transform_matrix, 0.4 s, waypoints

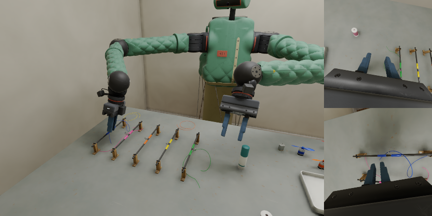R 893 -530 875, 21 -21 -95, -98 0 -22, 13. L 978 -52 960, 58 -19 -79, -31 -95 0, 40. Camera 1506 -152 1304, -87 -21 -44, -22 97 -2
right matrix: -0.050 -0.976 0.213 0.893 -0.978 0.004 -0.209 -0.530 0.203 -0.218 -0.954 0.875; gripper: 0.013
left matrix: 0.750 -0.310 0.585 0.978 -0.245 -0.951 -0.190 -0.052 0.615 -0.001 -0.789 0.960; gripper: 0.040

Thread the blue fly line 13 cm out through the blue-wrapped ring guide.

right matrix: -0.297 -0.952 0.078 0.899 -0.918 0.261 -0.298 -0.522 0.263 -0.160 -0.951 0.865
left matrix: 0.749 -0.310 0.585 0.978 -0.244 -0.951 -0.191 -0.052 0.615 0.000 -0.788 0.960
